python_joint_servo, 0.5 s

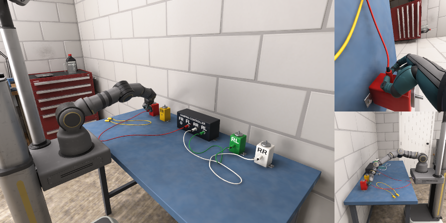R joints 7 71 47 57 -4 32 -106, 647 259 38, 53 9 -84, -15 99 0, 2, tips 18 29 90, 16 48 91, 5 38 53. Torso joints 511. Base. Camera -121 -855 526, 60 72 -34, 76 -65 -2
arm.servo_j([0.119, 1.242, 0.812, 0.991, -0.074, 0.559, -1.850])
arm.gripper.move(0.002)
arm.move_thumb(0.018, 0.029, 0.090)
arm.move_index(0.016, 0.048, 0.091)
arm.move_middle(0.005, 0.038, 0.053)
torso.move(0.511)
base.move(0.000, 0.000, 0.000)

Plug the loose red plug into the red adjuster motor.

arm.servo_j([0.114, 1.144, 0.740, 1.148, -0.060, 0.381, -1.701])
arm.gripper.move(0.000)
arm.move_thumb(0.016, 0.042, 0.083)
arm.move_index(0.018, 0.034, 0.083)
base.move(0.001, 0.000, 0.000)
